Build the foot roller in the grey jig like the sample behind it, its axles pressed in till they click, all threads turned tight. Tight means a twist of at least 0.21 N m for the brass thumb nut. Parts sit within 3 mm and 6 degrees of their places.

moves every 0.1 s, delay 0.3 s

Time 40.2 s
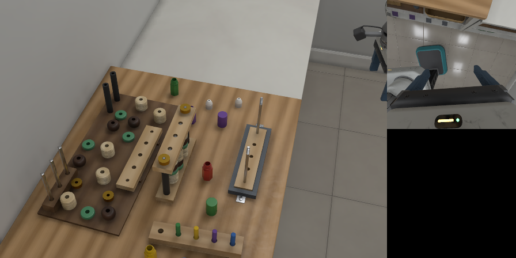C547 R620716495500600501501499600110e666630418

hold
B502500499
B509500495
B518500490
B526500483
B533499476
B541499469
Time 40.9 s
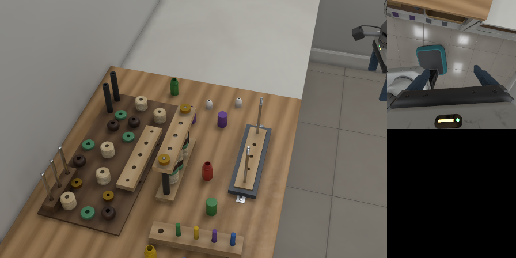C547 R618716495500600501501499600110e665630418

B547498465
B551498462
R501500500 B554498459
B556497458
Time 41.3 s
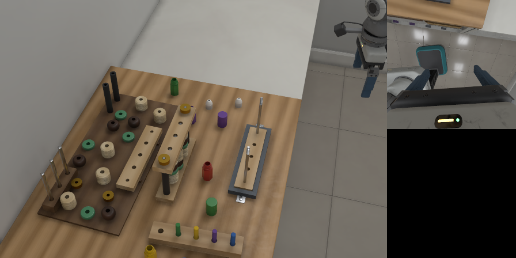C547 R607716498500600501505499600110e652630419

B555497458
B552497459
B549496461
R500500501 B544496466
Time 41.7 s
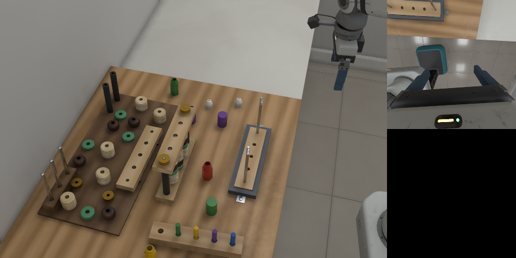C547 R592716505500600501514499599110e631630423

B537496473
B529495481
B521495490
R499500500 B512495499
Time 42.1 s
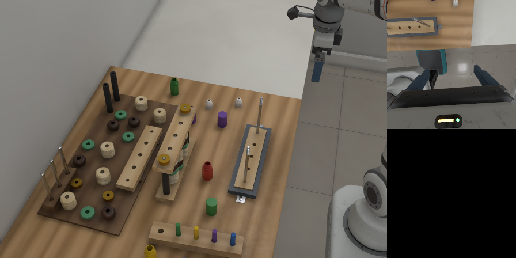C547 R582716513500600501523499597110e611630427

R500500499
hold
hold
hold
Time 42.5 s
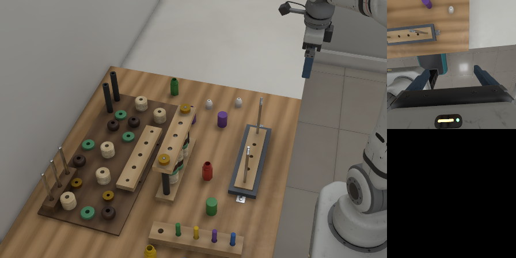C547 R578716516501600501527499596110e602630430

R500499500 B500500500
R500493500e500494500
R500485500e500485500
R500478500e500479500
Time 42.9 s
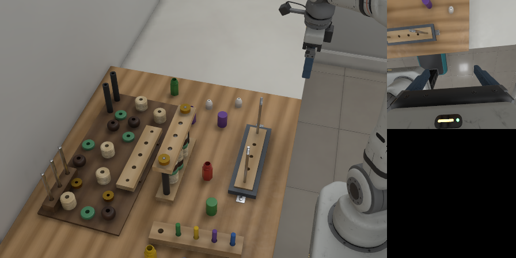C547 R578716516500600501527499596110e602630430

R500473500e500478499
R500474500e500478499
R500477500e500478500
R500480500e500478500
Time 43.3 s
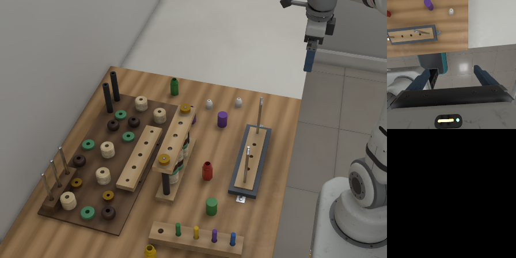C547 R578709516500600501527499596110e602625430

R500479500e500479500
R500479500e500479500
R500483500e500479501
R500491500e499485502
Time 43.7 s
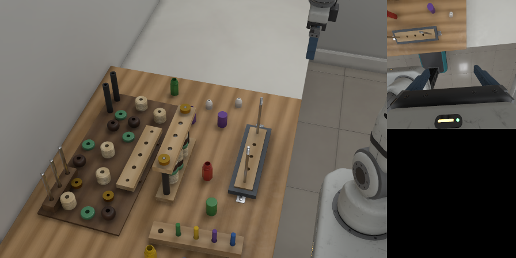C547 R578699516500600501527499596110e602616430

R500498500
hold
hold
hold
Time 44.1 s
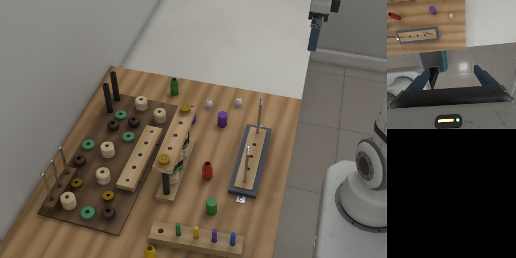C547 R578694516500600501527499596110e602608430

R495499498500500500460
R487500495500500500460
R475501491500500501460
R464502487500500501460
R455504484500500501460
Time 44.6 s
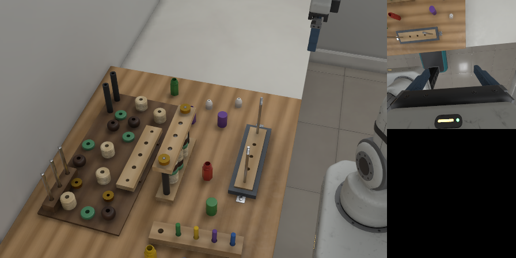C547 R577694516500600501527499596110e602608430

R450506482500499501460
R448509481500499502460
R447510481500500502460
R448511481500500502463
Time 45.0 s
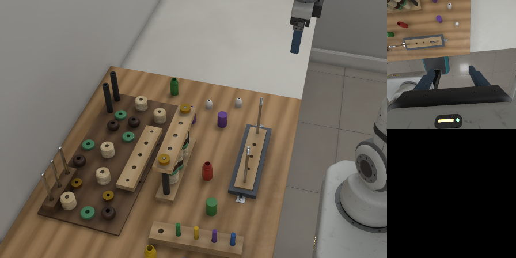C547 R563695511500600501527499596081e601608430

R448512482
R448513482500500502500
R447513482501500502500
R448513481501500502500
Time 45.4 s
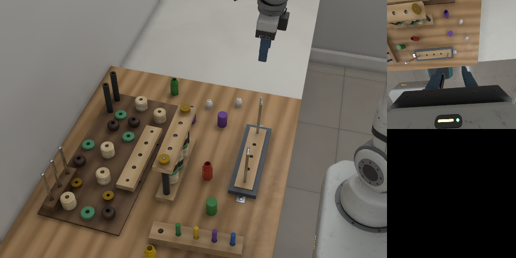C547 R541699503498600501526499597045e596608432

R448512481500499502500
R448513482500499502500
R447513482500500502500
R447513482500500502500
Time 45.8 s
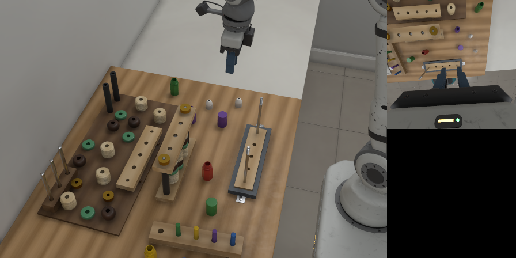C547 R517705494496600502526499597026e584611437

R448512482500500502500
R448513482500500503500
R448513482
R448513482500499502500
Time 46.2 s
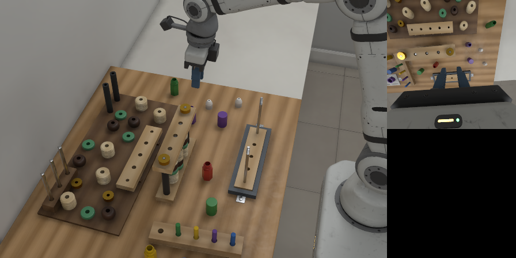C547 R498709487494600502525499597026e574614440

R448513482501499502500
R448512482
R448512482500500502500
R448513482500500502500
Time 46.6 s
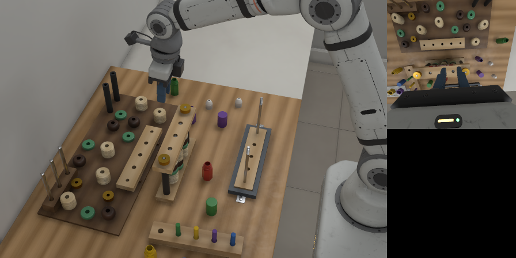C547 R476715479492600502525500597026e559621441

R448513482500500502500
R448512481500500502500
R448512481500499503500
R447512482
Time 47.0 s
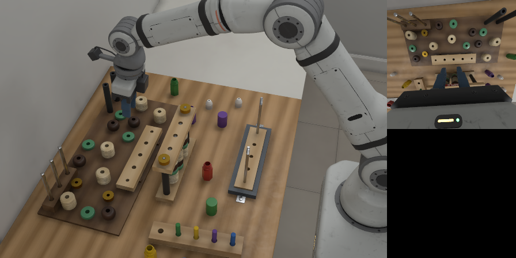C547 R454720471490599503525500597026e544631441

R448511482
R452510483501500501500
R458508486
R470505489
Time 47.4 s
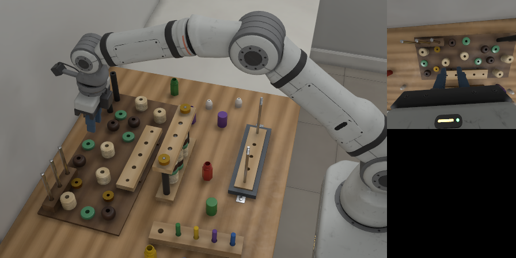C547 R432725463487599503524500597026e528646439

R481503494
R491500498
hold
R500499500500500501500
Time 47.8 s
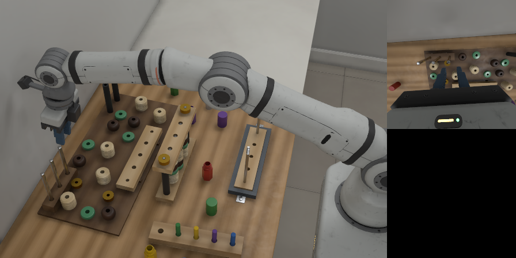C547 R415729457487599504524499597026e515668437

hold
hold
R500504500
R499509500
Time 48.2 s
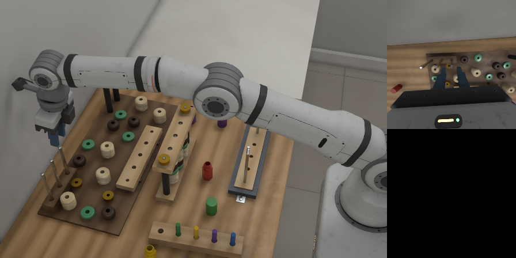C547 R413730456486599504524499597026e513672437

R498516500499500500500
R497522500
R498526501
R500525500
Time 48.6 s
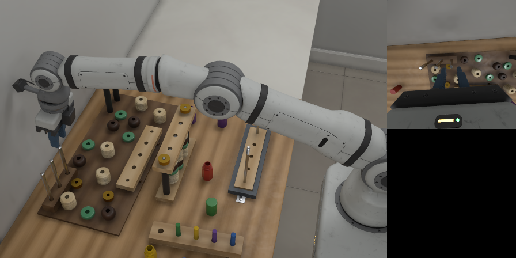C547 R413731456486599504524499597026e513672437

R501519500
R501512500
R500505500
hold
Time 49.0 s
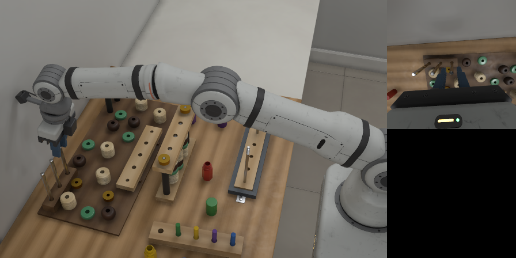C547 R412741456486599503524500597026e512675438

hold
R500500500500500500474
hold
hold
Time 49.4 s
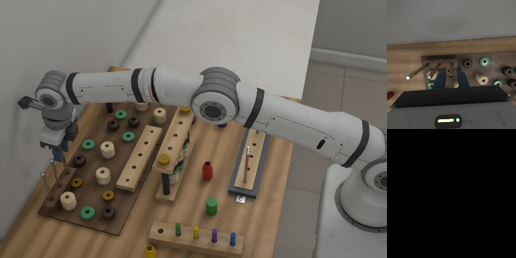C547 R412745456486599503524500597026e511676438

hold
hold
hold
hold
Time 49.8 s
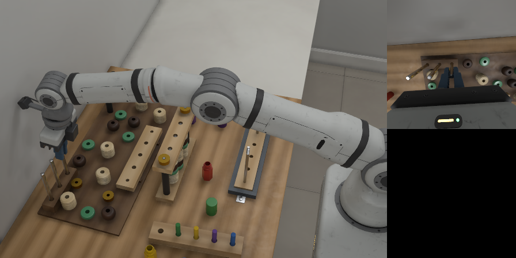C547 R412745456486599503524500597010e511676438

hold
hold
hold
R501498500
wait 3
R500494499
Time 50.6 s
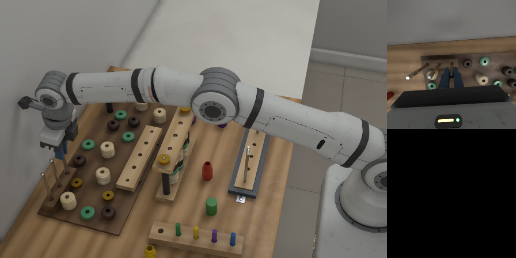C547 R412745456486599503524500597009e511676438

R500486499
R501472500
R502461501
R506451501
R512448502
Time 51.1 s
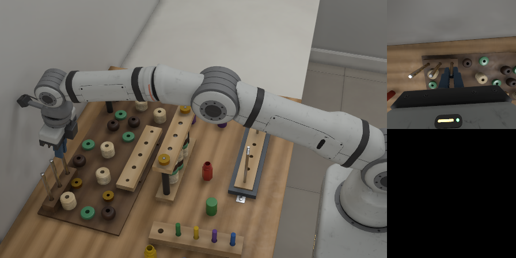C547 R412742456486599503524500597009e512675437

R524450503
R534456505
R544465506
R550475507
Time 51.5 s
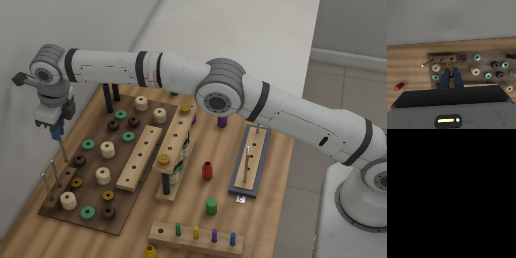C547 R414724457485599503524500597009e514668437

R554484508
R556490508
R556493508
R556494507
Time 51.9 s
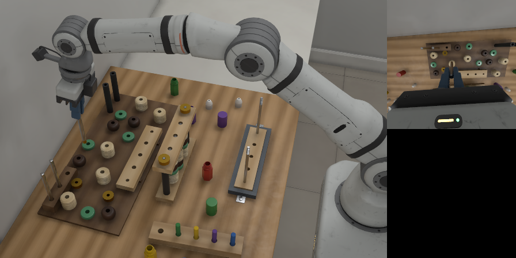C547 R431709459485599503524500597009e530642437

R556494508
R556494508
R556493508
R556493508
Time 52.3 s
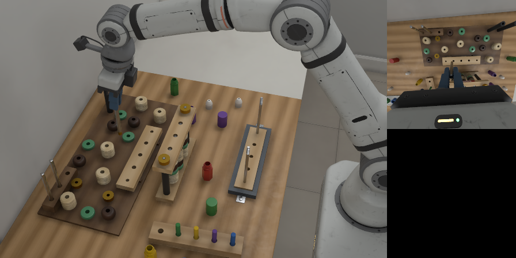C547 R454705463485599503524500597009e550625436

R556493508
R555494508
R555494508
R555494508
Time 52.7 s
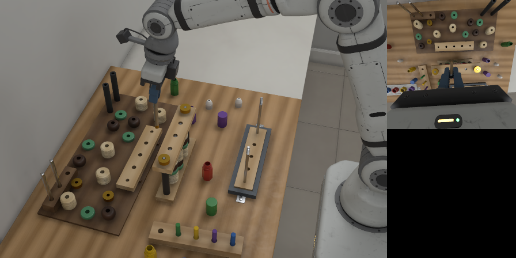C547 R477703466485599503524500597009e569615434

R555493508
R555493508500501500500
R555495508
R553498508
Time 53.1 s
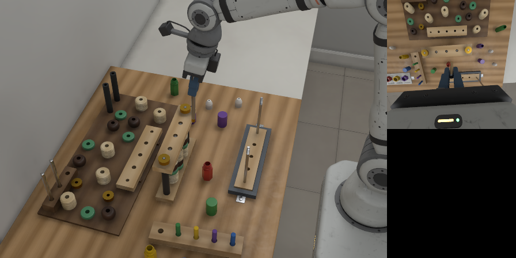C547 R500700470485599503524500597009e587609429

R545508507
R535519505
R522535503
R512546502
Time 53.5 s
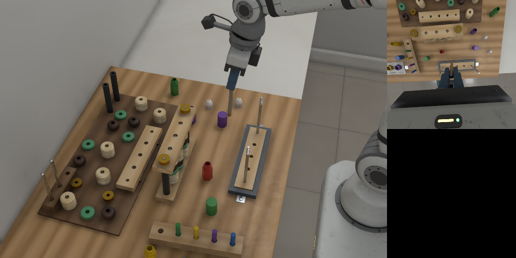C547 R524699473485599503525501597009e604607421

R505553501
R503554501
R502550500
R501543500
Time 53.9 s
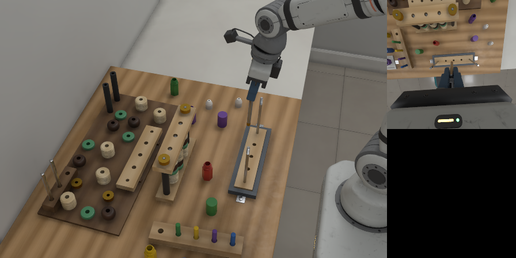C547 R534712475485599503525501597009e605607421

R501530499
R501518500
R501508500
hold
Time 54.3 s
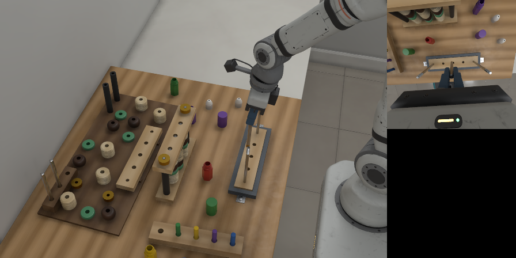C547 R535735475485599503525501597009e591609432

hold
hold
R504502500
R507504500
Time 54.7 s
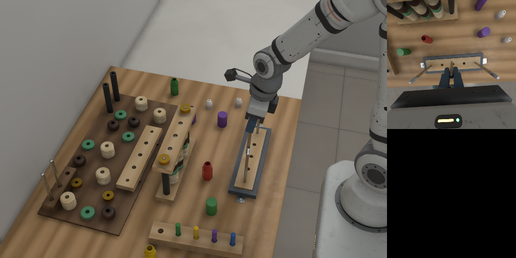C547 R535738475485599503525501597009e590609434

R508507500
R506510500
R503512500
R501513500
R500512500
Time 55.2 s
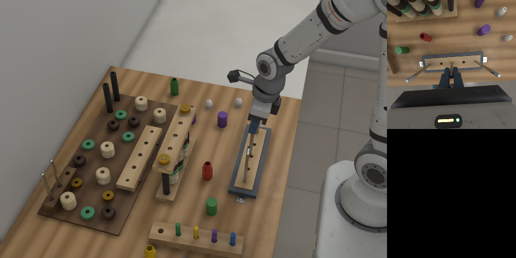C547 R537740475485599503525501597009e590609434

R500510500
hold
hold
R501505500
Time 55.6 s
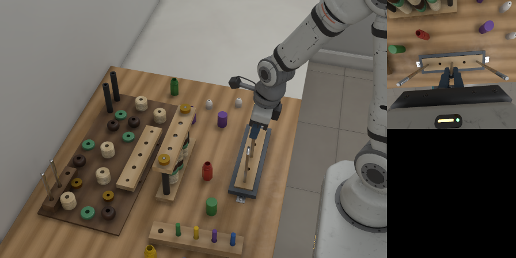C547 R538745475485599504525500597009e586610437

R501502500
R501499500
R501496500
hold
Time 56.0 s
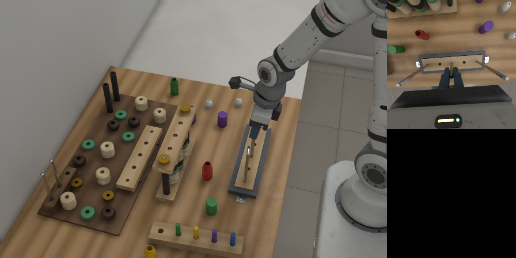C547 R538745475485599504525500597009e586610437

R500496500
hold
hold
hold
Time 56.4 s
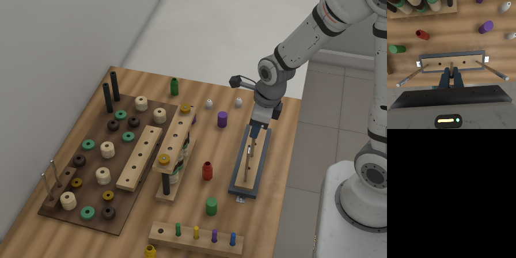C547 R538744475485599503525501597009e587610437

R500501499
R500503499500500500517
R500502500
hold
R501500500500500500500
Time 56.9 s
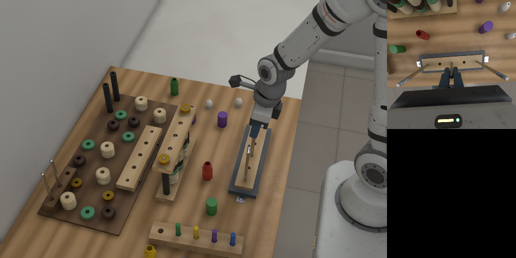C547 R538744475485599503525501597009e587610437

R500500500
hold
hold
hold
